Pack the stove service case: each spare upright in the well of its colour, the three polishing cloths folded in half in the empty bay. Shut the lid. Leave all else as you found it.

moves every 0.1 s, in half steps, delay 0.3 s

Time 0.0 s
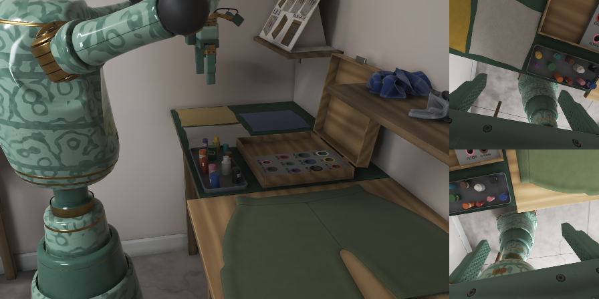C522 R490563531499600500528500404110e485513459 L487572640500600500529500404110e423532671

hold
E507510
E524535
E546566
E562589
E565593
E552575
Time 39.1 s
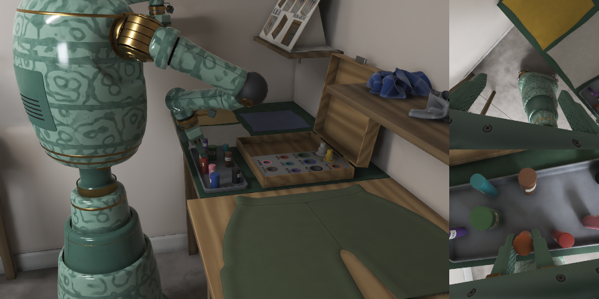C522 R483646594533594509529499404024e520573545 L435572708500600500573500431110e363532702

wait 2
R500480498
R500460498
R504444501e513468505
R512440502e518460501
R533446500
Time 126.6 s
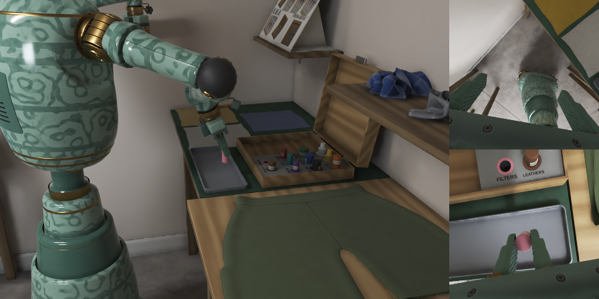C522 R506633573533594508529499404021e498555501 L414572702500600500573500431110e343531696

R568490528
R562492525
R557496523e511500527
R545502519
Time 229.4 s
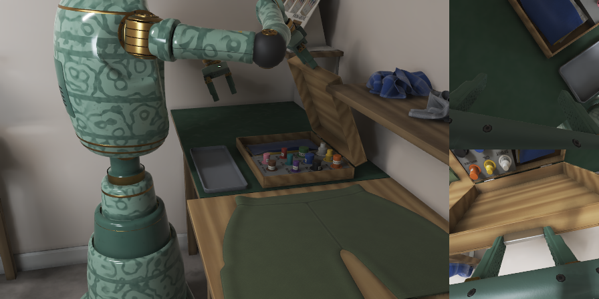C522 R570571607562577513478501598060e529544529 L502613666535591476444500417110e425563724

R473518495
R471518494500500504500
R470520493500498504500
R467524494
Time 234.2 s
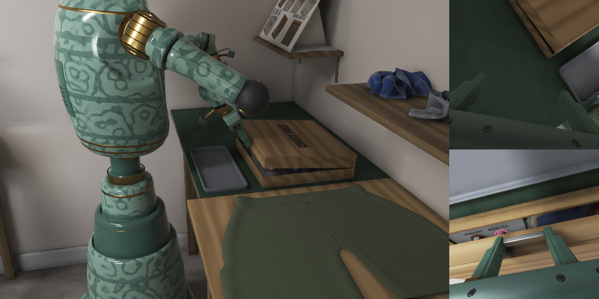C522 R519633596548587510478501598060e519573524 L502613666535591476444500417110e425563724

R496508498501500503500
R496510498
R496510498
R496510498
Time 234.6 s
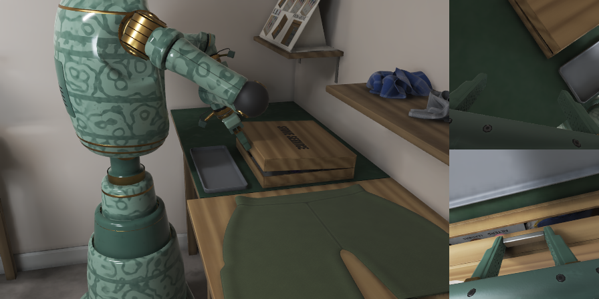C522 R518636596548587510478502597060e519574524 L502613666535591476444500417110e425563724

R496510498
R496510498
R496508498499500502500
R496508498
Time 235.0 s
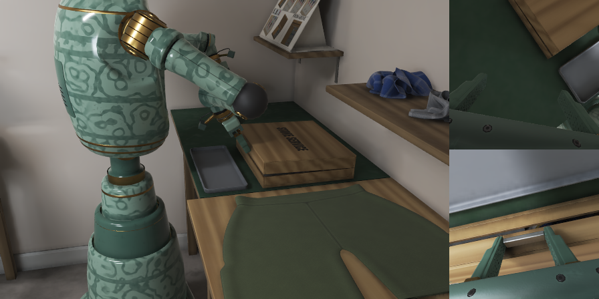C522 R518638596547588510478501598060e518575524 L502613666535591476444500417110e425563724

R496508498
R496508498
R496512498498500504500
R498500499499500502500
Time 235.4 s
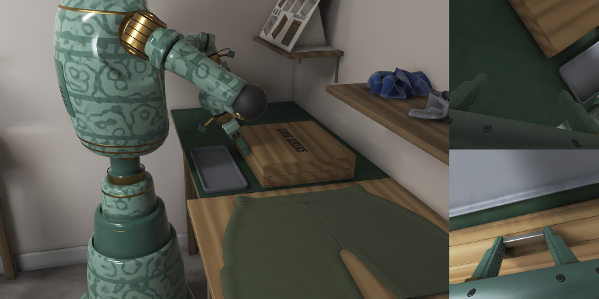C522 R518640596547588510478501598060e518576524 L502613666535591476444500417110e425563724

hold
hold
hold
hold
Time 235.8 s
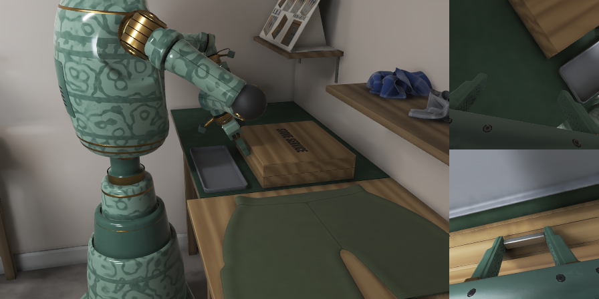C522 R517641596547588509478501598060e517576524 L502613666535591476444500417110e425563724

hold
R498498499499500502524
hold
hold
R498498499
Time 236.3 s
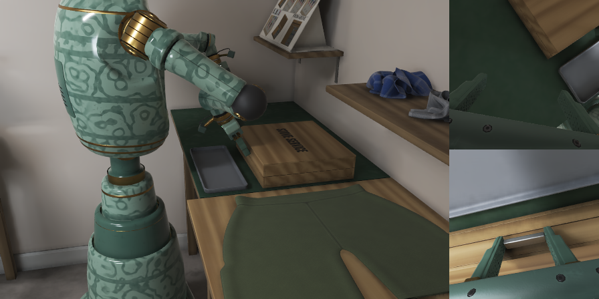C522 R518641596547588509478501598060e518576524 L502613666535591476444500417110e425563724

hold
hold
R494490499
R489478499501498498500
R487468495
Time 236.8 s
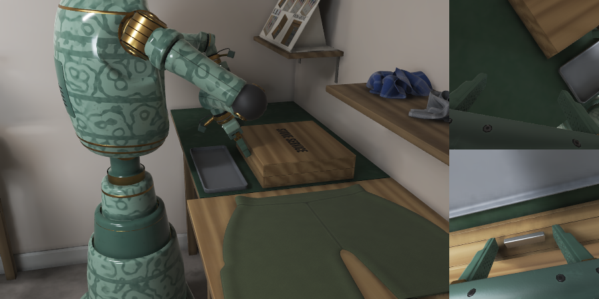C522 R517640595546588509478501598084e518576524 L502613666535591476444500417110e425563724

R485460494500500500510
R494448495
R505438494500500500521
R514430491
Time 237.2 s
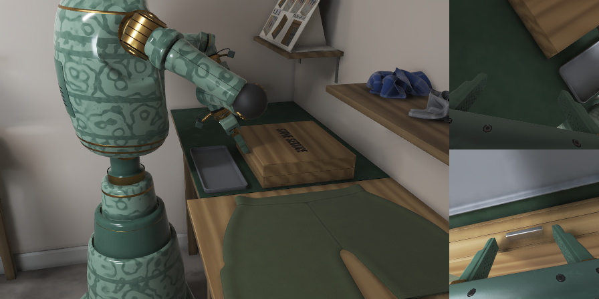C522 R515635595547588510477501597084e518575524 L502613666535591476444500417110e425563724

R521426491500500500503
R529434484500504504500
R535446476499506511500
R541456470498508512500
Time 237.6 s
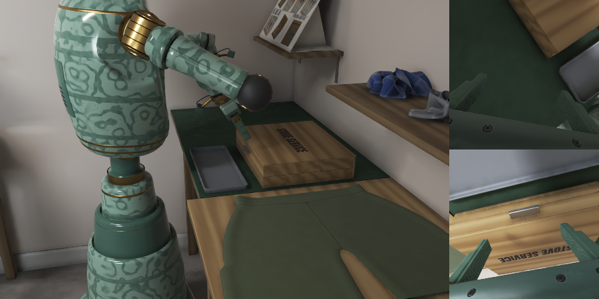C522 R517620593546588510477501597110e522567521 L502613666535591476444500417110e425563724

R539466469498508512500
R535472471499508511500
R534472475499508511500
R530476477499506511500
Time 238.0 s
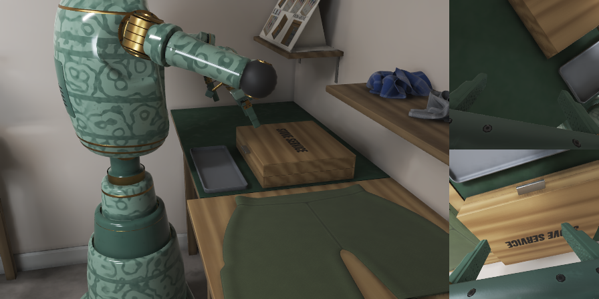C522 R525611588540591507482500598110e522559515 L502613666535591476444500417110e425563724

R524480481498506508500
R519484485499504506500
R515486488500504504500
R508492493
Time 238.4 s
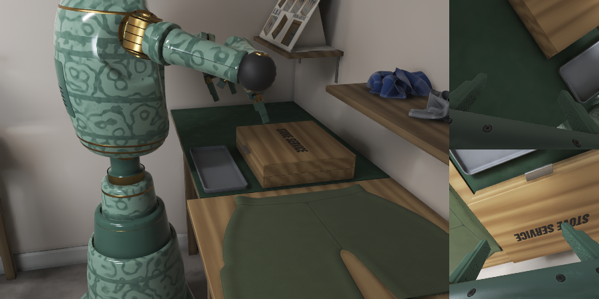C522 R531606583533594505487500599110e521553509 L502613666535591476444500417110e425563724

hold
hold
hold
hold
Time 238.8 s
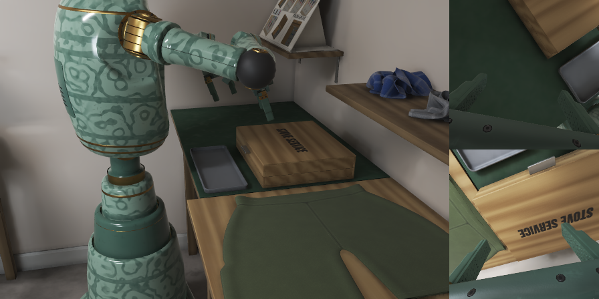C522 R534603581531595504489499599110e520551506 L502613666535591476444500417110e425563724

hold
R500500500
hold
hold
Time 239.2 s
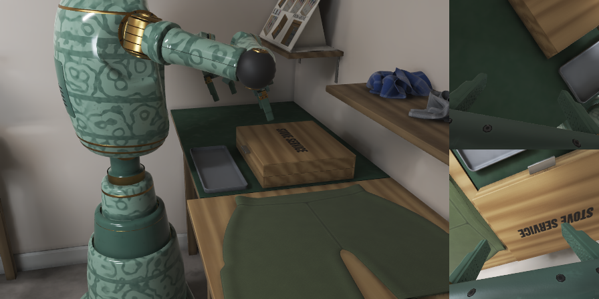C522 R534603581531595504489500599110e520551506 L502613666535591476444500417110e425563724

R498500499
hold
hold
hold
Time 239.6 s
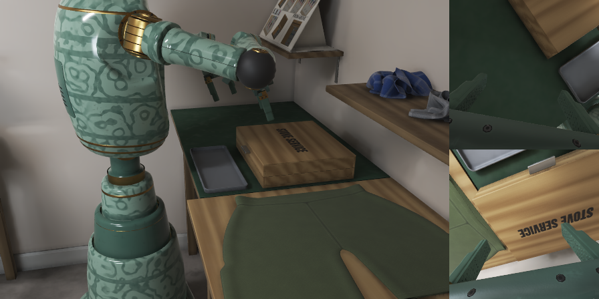C522 R534604581531595504489500599110e520551506 L502613666535591476444500417110e425563724

done
